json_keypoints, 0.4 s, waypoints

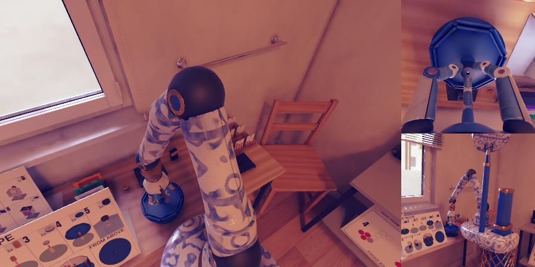R 384 88 840, 0 0 -100, 38 92 0, 22, tips 0 -19 145, 17 8 146, -17 9 146. Base. Head -29 46. Camera 10 112 1549, 61 -34 -72, -49 -87 0
{"arm": {"points": [383.9, 87.4, 960.1, 375.7, 68.5, 840.1, 391.7, 106.9, 840.2], "thumb": [0.0, -18.9, 145.5], "index": [16.7, 8.4, 145.6], "middle": [-16.6, 8.6, 145.7]}, "base": [0.0, 0.0, 0.000], "head": [-0.509, 0.803]}

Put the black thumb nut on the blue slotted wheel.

{"arm": {"points": [384.2, 86.9, 959.4, 371.2, 82.7, 839.4, 396.3, 91.2, 839.4], "thumb": [0.0, -7.3, 140.4], "index": [4.7, 0.1, 139.5], "middle": [-5.7, 0.5, 139.9]}, "base": [0.0, -0.1, 0.000]}
